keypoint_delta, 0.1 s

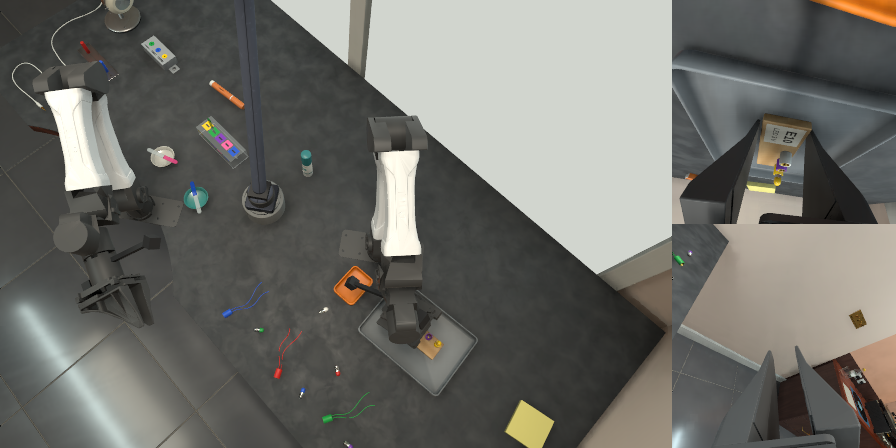R -339 865 147, 41 16 -90, -31 -90 -31, 23. L 146 1078 185, 32 90 -28, 64 1 77, 47. Camera 1896, 0 93 36, 100 0 0

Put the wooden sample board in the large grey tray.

R500500500500500500500500500 L500500500508500508491500489
